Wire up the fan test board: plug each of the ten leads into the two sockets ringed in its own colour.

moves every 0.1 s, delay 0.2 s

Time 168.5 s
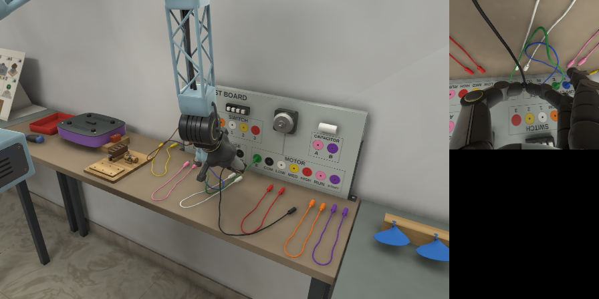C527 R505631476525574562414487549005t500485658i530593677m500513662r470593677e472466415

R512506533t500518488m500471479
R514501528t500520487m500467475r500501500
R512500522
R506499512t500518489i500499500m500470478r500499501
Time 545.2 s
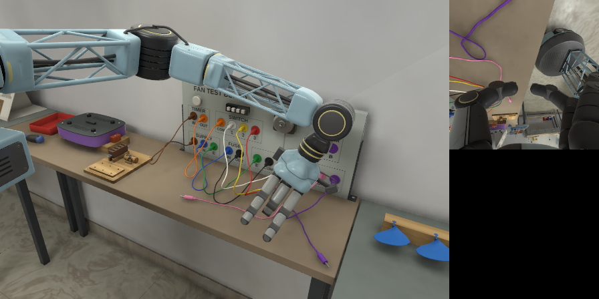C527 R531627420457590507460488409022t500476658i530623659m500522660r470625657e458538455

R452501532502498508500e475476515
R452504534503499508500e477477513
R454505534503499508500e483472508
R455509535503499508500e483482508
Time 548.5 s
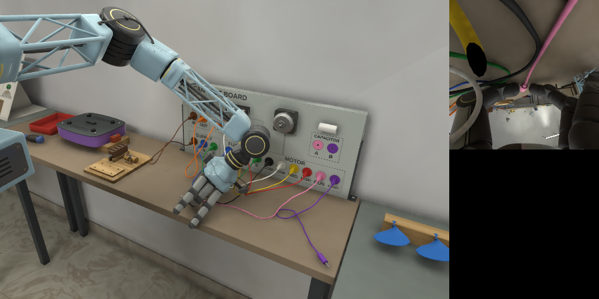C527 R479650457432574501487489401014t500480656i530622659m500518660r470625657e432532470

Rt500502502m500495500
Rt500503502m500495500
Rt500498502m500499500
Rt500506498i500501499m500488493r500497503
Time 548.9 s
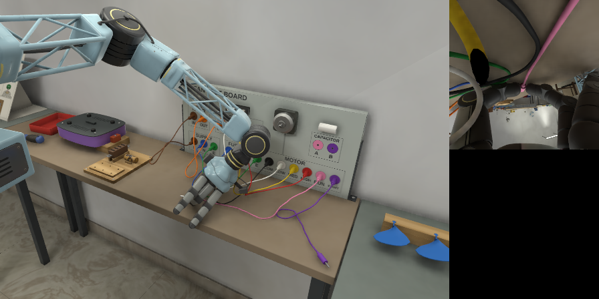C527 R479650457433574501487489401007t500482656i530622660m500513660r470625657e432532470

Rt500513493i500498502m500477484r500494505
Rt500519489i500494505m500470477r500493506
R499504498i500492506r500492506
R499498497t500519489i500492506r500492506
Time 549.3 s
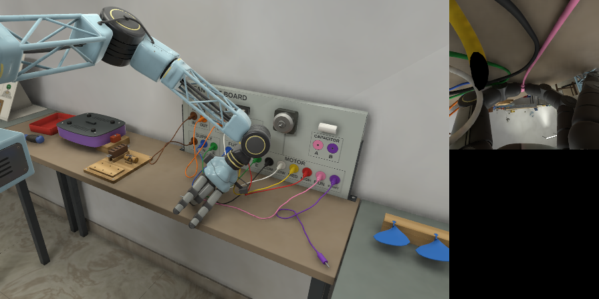C527 R479650457433574501487489401005t500482657i530620661m500511660r470622659e432532470

R499491498i500494505m500469477r500492506e498496502
R499482499t500520487i500493504r500492505e496492502
R500475500t500518489i500495503m500473482r500492505
R500473500t500516491i500495503m500477485r500492505
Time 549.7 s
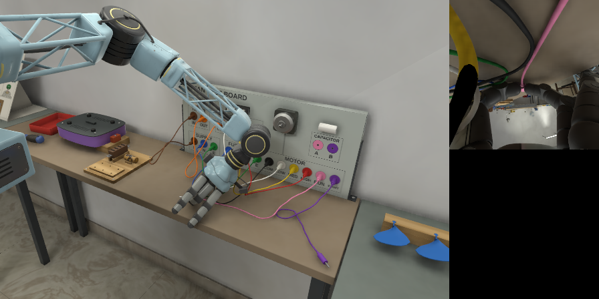C527 R479649457432574500487489402005t500482658i530612668m500510660r470613666e432531470

R500477500t500512493m500482489r500492505
R500486500t500511494i500504497m500484490r500492504
Ri500506496r500492504
hold
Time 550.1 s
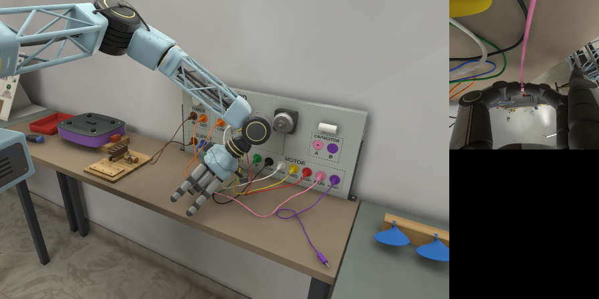C527 R479639457433574500487488402004t500482659i530601675m500510661r470603673e430525471

hold
R503490497500506500500
R508480493500512500500
R513472490500517499500t500512493i500507496m500482489
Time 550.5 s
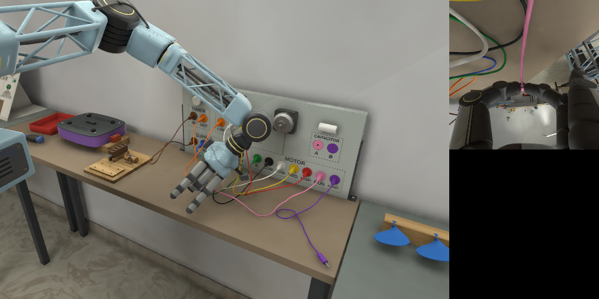C527 R479638457432574500487488402004t500482659i530601675m500510661r470595676e430524471

R514471489500519499500t500511493m500484490e518463487
R516472490500519499500t500512493m500482489e521461484
R519475489500519500500e519469485
R521480489500519500500r500499500e515480488
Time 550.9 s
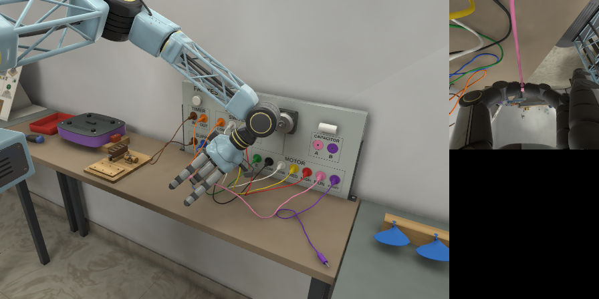C527 R484628454435574514466488407004t500482659i530604673m500510661r470595676e434514468

R522482490501519499500m500483490
R524484490501519499500t500513492m500480487
R526485490502519499500t500515491m500477485r500501500
R526487490502519499500t500517489m500475482
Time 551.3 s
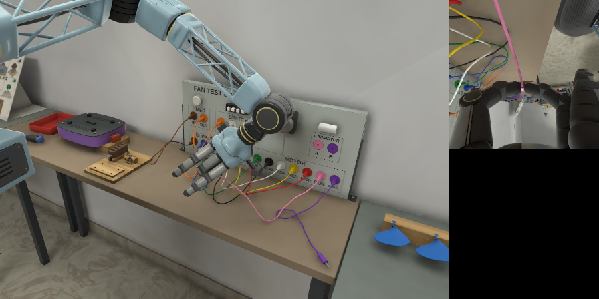C527 R492619450442575532442489419004t500482659i530606671m500510661r470594677e441503462

R526487490502520498500r500499500
R526488490501520498500r500499500e510489490
R528489491501519497500t500519488m500472479e509489490
R529490492502519496500t500521486m500470476e508490491
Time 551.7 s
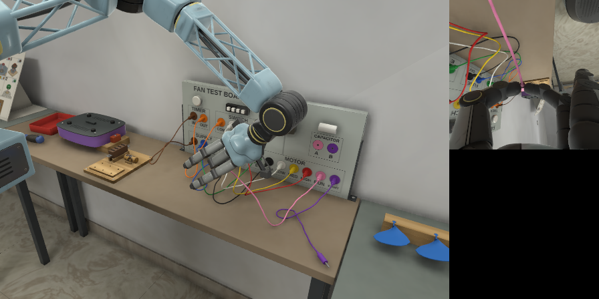C527 R503613447454575548422492438004t500482659i530607671m500510661r470594677e448497457

R529491492502519496500t500521485m500468475r500501500e507490491
R530491492502519495500e505490493
R530492494502519494500
R531493495501519493500
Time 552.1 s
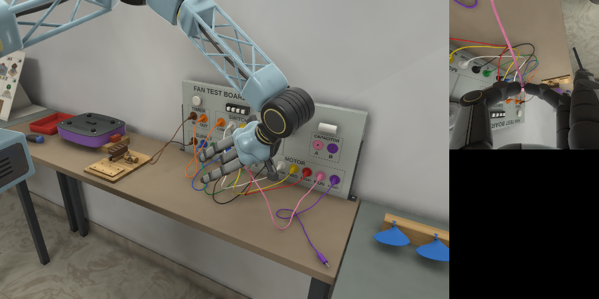C527 R517609443475575561407497464004t500483659i530607671m500510661r470594676e452492452

R532495495501518493500
R533496495501518493500
R533496496501518492500
R532496497500518491500e491497505
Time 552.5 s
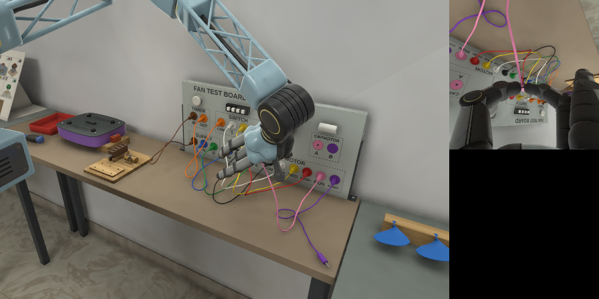C527 R529606441495575566401505486004t500483659i530607671m500510661r470595677e453489451

R531497499499518490500e487501509
R530500501498517489500
R528501504498516488500
R525503508497515487500
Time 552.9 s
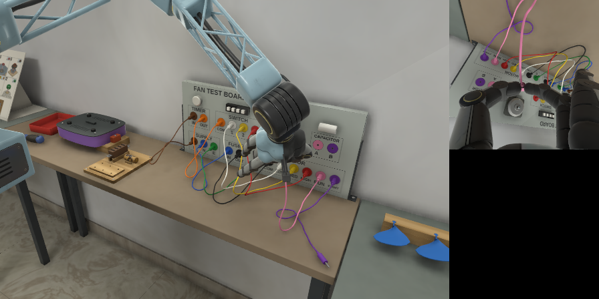C527 R543605440520574564402517511004t500483659i530607671m500510661r470595677e451488451

R522505512496514486500
R518508517495513485500
R515510521495512484500
R513511526494510484500
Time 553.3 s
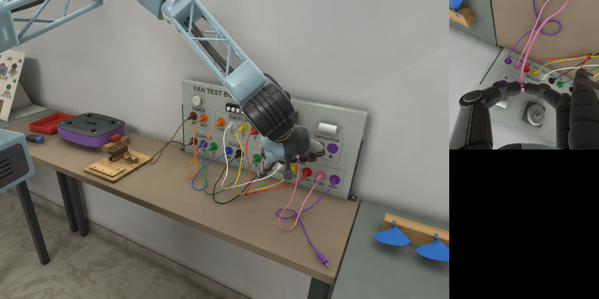C527 R554606442545571555411533530004t500483659i530607671m500510661r470595677e444491457

R514511530494509485500
R515508532495507488500
R515506531496504492500
R514503529498502495500
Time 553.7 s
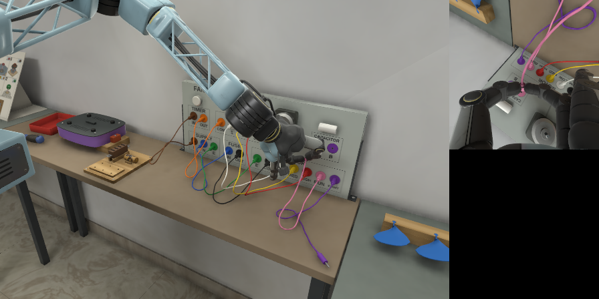C527 R561609451566563542425553539004t500483659i530607671m500510661r470595677e430503467

R513501526
R508500517
hold
Rt500520487m500471478r500499500
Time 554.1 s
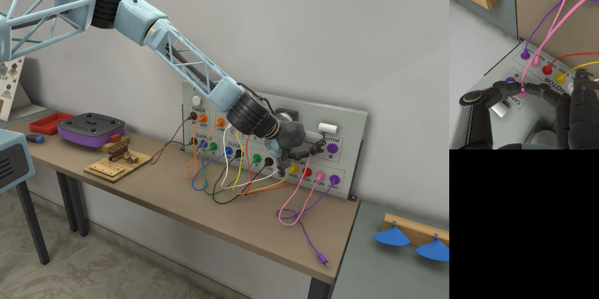C527 R568611464572558537431560540004t500483659i530607671m500510661r470595677e425509471

Rt500517489i500499500m500475482r500498501
Rt500513492i500498501m500479486r500495502
Rt500511493m500483489r500497501
Ri500504497r500499500
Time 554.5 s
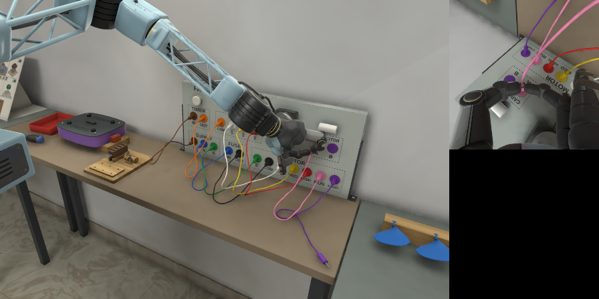C527 R568611464572558537431560540004t500483659i530606672m500510661r470594677e425509471

Ri500506496r500502499
hold
Ri500507496r500503499
hold
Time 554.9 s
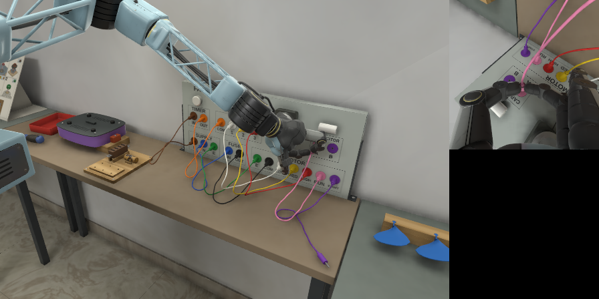C527 R568611464572558537431560540004t500482659i530601675m500510661r470591678e425509471

hold
R502500503
R504500505500501499500
R506500506
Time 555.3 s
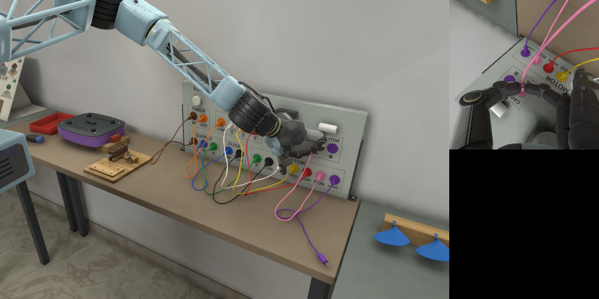C527 R568611464572558537431560540004t500482659i530606672m500510661r470594677e425509471

R505499507
R504499506
R503500506
R502500505499499500500
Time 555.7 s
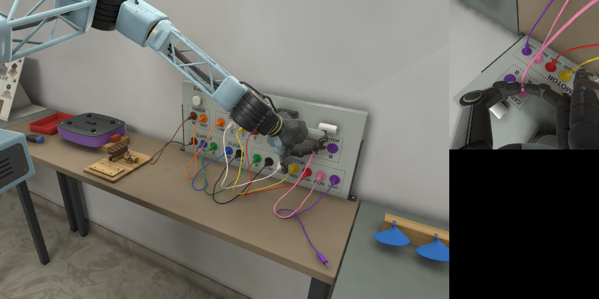C527 R570611467573558537432561541004t500482659i530606671m500510661r470594677e426510471

R501500503498497501500
R501500502498496501500t500512493m500481488
R500500502498496501500t500511493m500482488
R500501503498497501500t500512493m500481487
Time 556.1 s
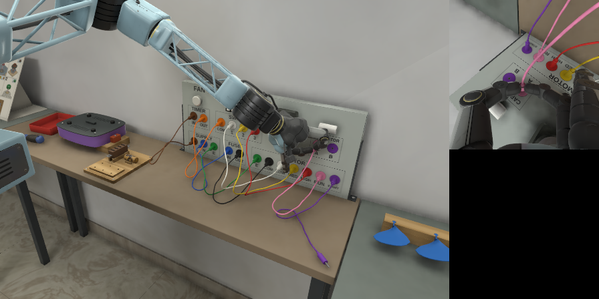C527 R571611468572558537431561539004t500482659i530606671m500510661r470594677e426510470

R501500504498498501500t500514492m500478485
Rt500516491m500475482
R501500502t500517489m500473479
Rt500519487m500470476
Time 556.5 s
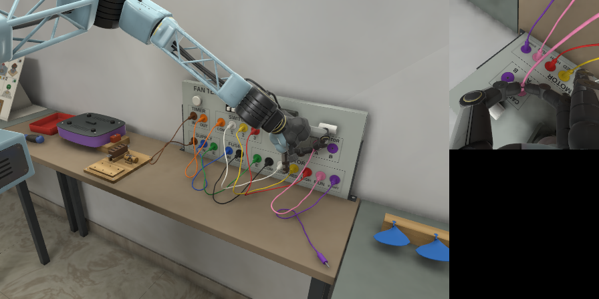C527 R571611469570560538429561534004t500483659i530607671m500510662r470594677e428509470

Rt500521486m500468473
hold
hold
hold
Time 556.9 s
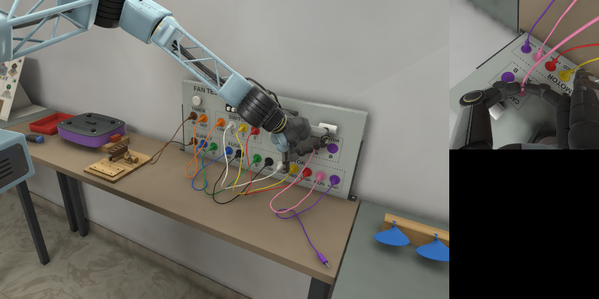C527 R571611469570561538428561534004t500483659i530607671m500510662r470594677e428508470

R500501502
R499502503
R500502504
hold
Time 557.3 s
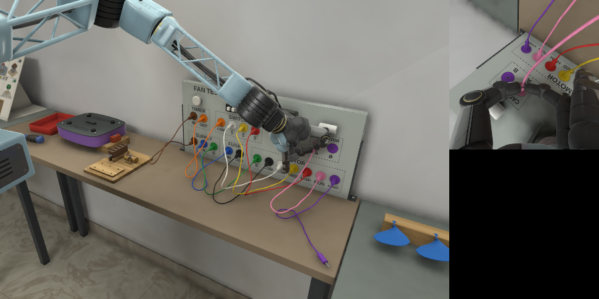C527 R571611469570561538428561534004t500483659i530607671m500510662r470594677e428508470

R501501505
R501501505
hold
hold
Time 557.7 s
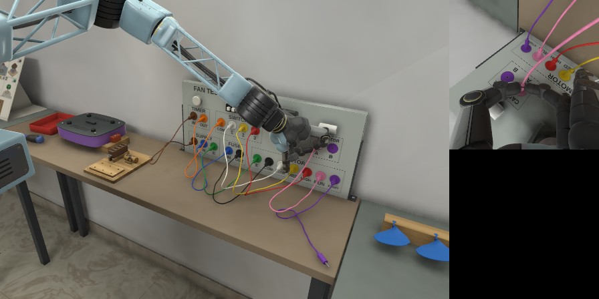C527 R572611470570560538429561534004t500483659i530607671m500510662r470594677e428509470

R500501503
hold
R501501503
R501501504
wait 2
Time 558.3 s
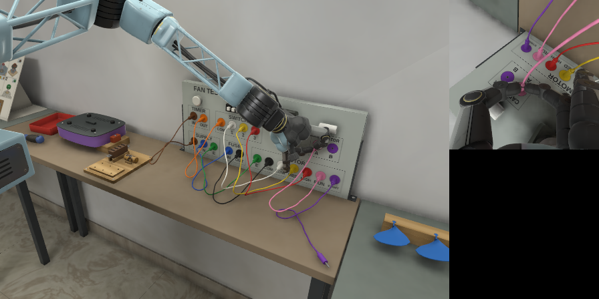C527 R572611470570561538428561534004t500483659i530607671m500510662r470594677e428509470

R501501504
hold
R501501503
R500500503e499502501
R500500502500499501500e501501500
hold
R501501503
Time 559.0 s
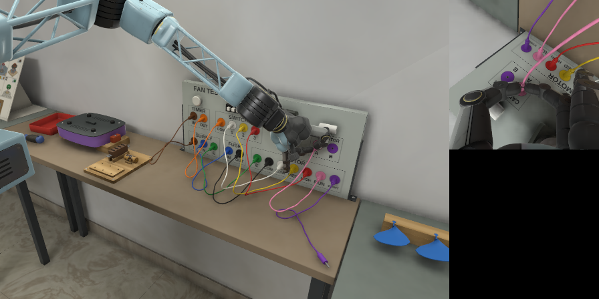C527 R572611470570561538428561534004t500483659i530607671m500510662r470594677e428509470

R501500504
hold
hold
R501501504
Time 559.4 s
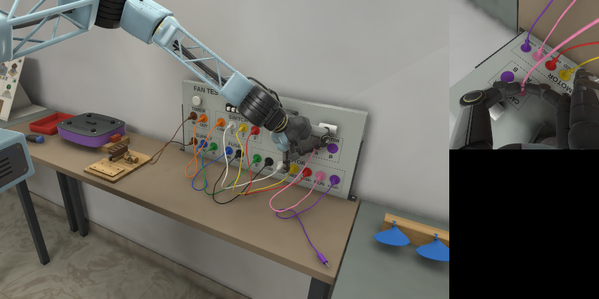C527 R572611470569561539428560533004t500483659i530607671m500510662r470594677e428509470

Rt500514492m500477483
R501500502t500503499i500501500m500494497
R501500501t500499500m500500501
R501500500m500501500
R500501498499499500500t500499500i500500501m500502500
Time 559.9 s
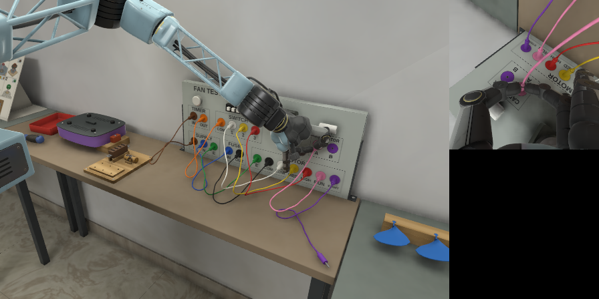C527 R572611470569561539428560533004t500483659i530606671m500510662r470594677e428509470

R500502495496498501500t500498500i500498502
R501504493495498503500t500496500i500499501m500504500
R502504494496498503500t500493499i500507495m500508499r500513493
R502504496t500496499r500517491
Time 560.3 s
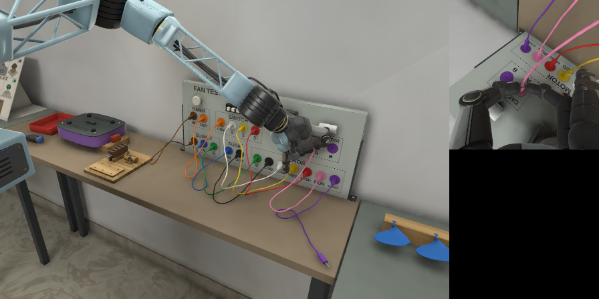C527 R572611469568562538427561531007t500481659i530607671m500512662r470594677e429509469

R501503498t500500499i500513490m500504499r500517490
R500501499499500500500t500503500r500516489
Ri500513489m500498499r500515488
R500500500t500506500m500495499
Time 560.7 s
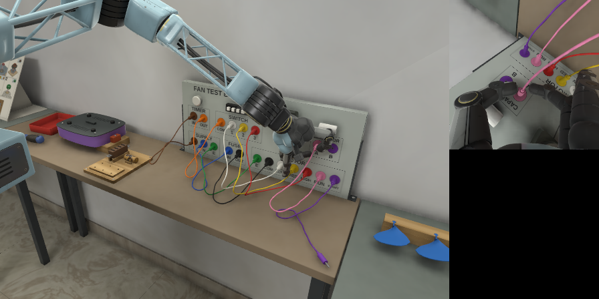C527 R572613467566566537425560527019t500477658i530612668m500519661r470610668e431508468

Rm500495500
Rt500504500m500495500
Rt500504500m500495500
Rm500495500
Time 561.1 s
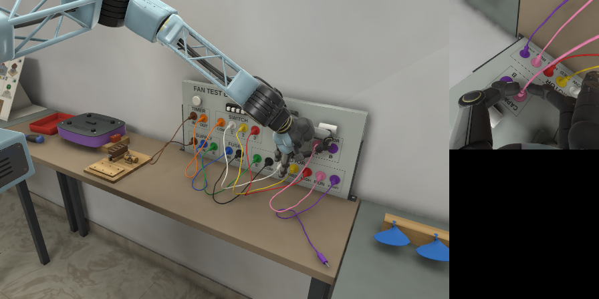C527 R573613467566566537425560527010t500482658i530620661m500515660r470624657e431508468

Rt500504500m500495500
Rt500499500m500495500
Rt500502498m500496498r500499501
Rt500506496i500501499m500491494r500495504
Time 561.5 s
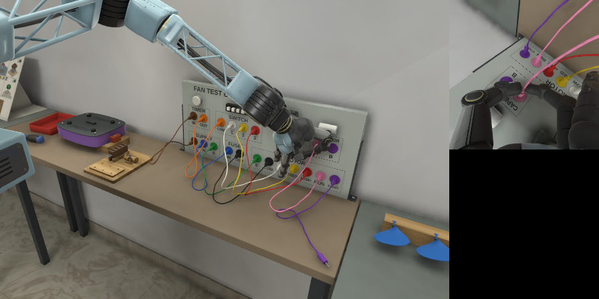C527 R573613467566566537425560527002t500485658i530621661m500510661r470625656e431508468

Rt500510494i500497503m500486491r500493506
Rt500511494i500493505m500485490r500492506
Rt500510495i500492506m500486492r500492506
Rt500506497i500492506m500491495r500492506
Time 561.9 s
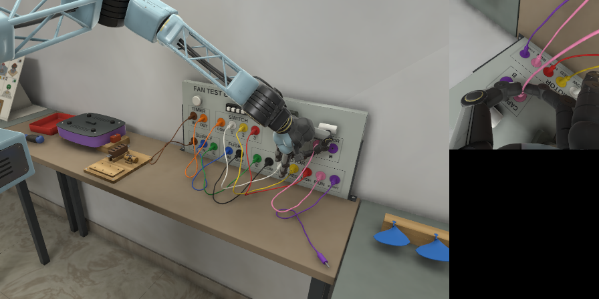C527 R573613467566566537425560527000t500485658i530619662m500508659r470621660e431508468

Rt500505498i500492505m500493497r500492505
R500500501i500494504m500493496r500492505
R500500502r500492505
R501500504i500496502m500492496r500492504
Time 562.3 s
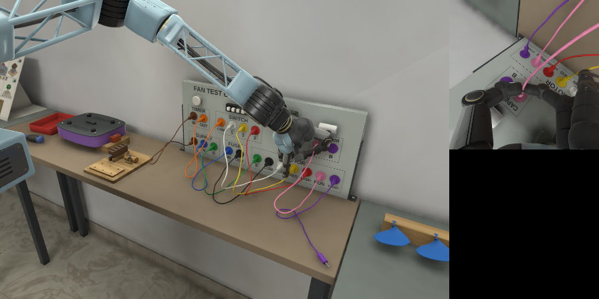C527 R573613467566566537425560527000t500486658i530609670m500508660r470611667e431508468

R502500506t500507497i500497501m500490495r500492504
R502500508t500508496i500498501m500488494r500493504
R502500510t500509495i500496502m500487492
R503500512t500509495i500495502m500485492r500496502
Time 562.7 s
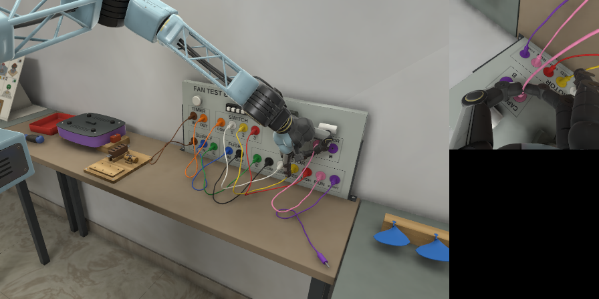C527 R573613467566566537425560527000t500486658i530603673m500508660r470600673e432508468

R504499512t500510495i500496502m500484491
R504500513t500510495i500496502r500498501
R502500512i500496502
R501501513i500497501
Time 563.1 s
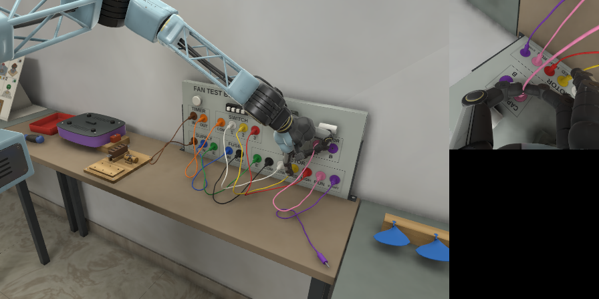C527 R574613469566566536425560527000t500487657i530599675m500508659r470595676e432508468

hold
hold
R500500511
R500500509t500507497i500504498m500488494r500504498
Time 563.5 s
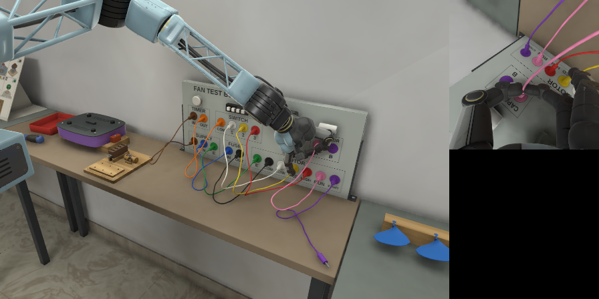C527 R574613469566566536425560528000t500487657i530595676m500508658r470595676e432508468

R500500507t500499499i500516491m500500498r500516491
R500500506t500492501i500524486m500511501r500527483
R500499503t500490502i500520487m500513502r500523485
R499499500t500491502i500514489m500513502r500515489
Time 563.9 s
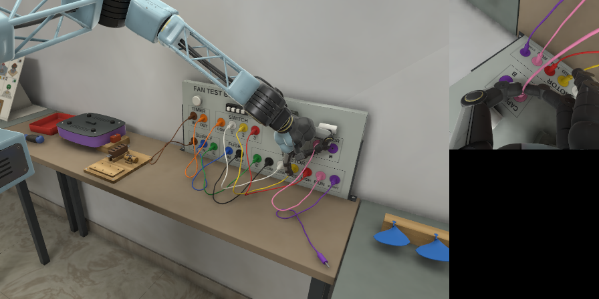C527 R574613469566566537425560527001t500485657i530605671m500509658r470605671e432508468

R497499496t500493501i500505496m500506501
R496498491t500497500i500508493
R493496487t500500499i500505496
R490495484501501501500t500501500
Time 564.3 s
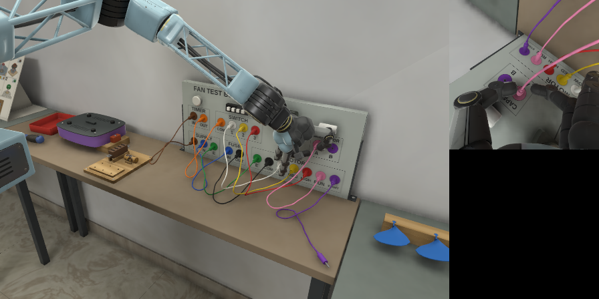C527 R573613469566566537425560527024t500475658i530621660m500522660r470624657e431507468

R489492480503502504500
R491489477506503507500
R494486473509506509500t500501500
R495486471511508511500
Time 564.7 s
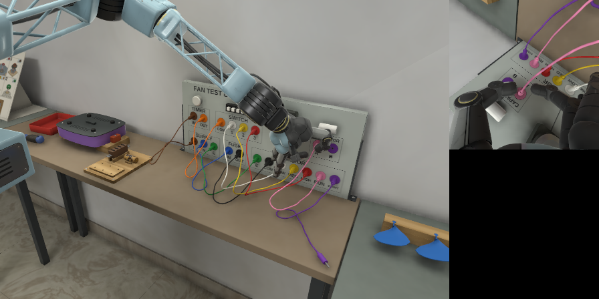C527 R569610462564567538423557530023t500475658i530624657m500522660r470624657e431504468

R496487471511511510500
R497491473510514510500
R498496475509516509500
R499497477508517507500
